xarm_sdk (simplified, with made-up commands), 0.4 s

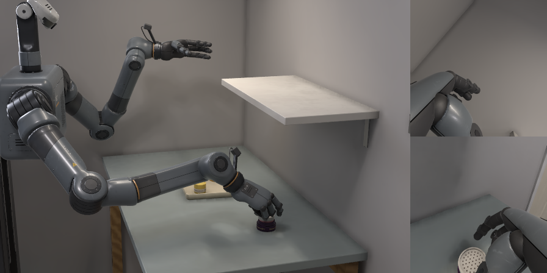R 737 -275 58, 34 46 -82, 74 -67 -6, 37, tips 17 10 124, 27 83 125, 6 44 74, -13 40 66. L 584 236 454, 76 -64 -11, -64 -76 -5, 96, tips 17 13 122, 29 -106 124, 6 -107 125, -18 -107 121. Camera 403 -1861 754, 9 96 -28, 100 -10 0
right.set_servo_cartesian([736.6, -274.7, 57.9, -175.5, -35.0, 45.6])
right.set_gripper_position(328)
right.move_thumb(17.0, 9.8, 123.6)
right.move_index(26.8, 82.8, 125.0)
right.move_middle(5.6, 43.7, 74.3)
right.move_ring(-13.1, 40.4, 66.2)
left.set_servo_cartesian([583.9, 235.7, 453.8, -157.4, -83.1, -62.7])
left.set_gripper_position(850)
left.move_thumb(16.8, 12.6, 122.0)
left.move_index(29.1, -105.9, 123.5)
left.move_middle(5.6, -106.9, 124.6)
left.move_ring(-18.0, -107.0, 121.0)

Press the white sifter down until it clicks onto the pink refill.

right.set_servo_cartesian([766.0, -291.3, 65.4, -178.1, -20.7, 46.8])
right.set_gripper_position(333)
right.move_thumb(17.1, 9.9, 123.6)
right.move_index(27.2, 83.0, 125.1)
right.move_middle(5.6, 43.8, 74.4)
right.move_ring(-13.2, 40.4, 66.4)
left.set_servo_cartesian([584.2, 236.1, 453.6, -157.5, -83.1, -62.5])
